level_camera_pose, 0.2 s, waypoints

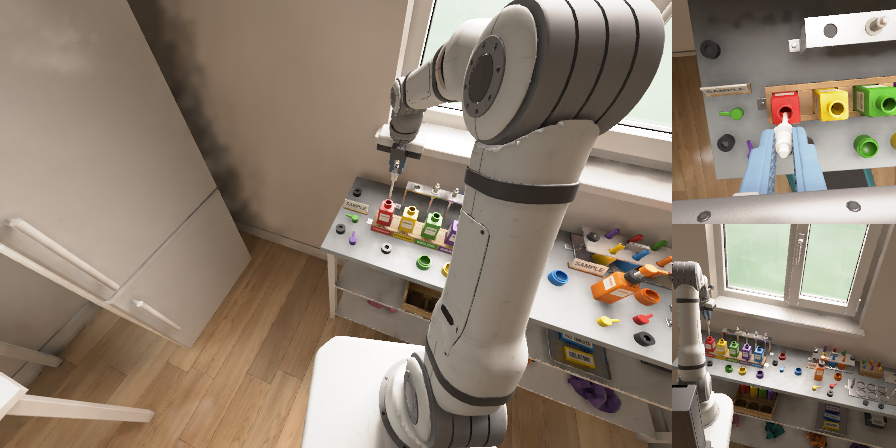R 168 487 582, 6 99 16, 93 0 -37, 13. Base. Camera 750, 0 79 62, 100 0 0
R542622395506599516593500463013 B500500500

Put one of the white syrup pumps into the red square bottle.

R542626395506599516593500463009
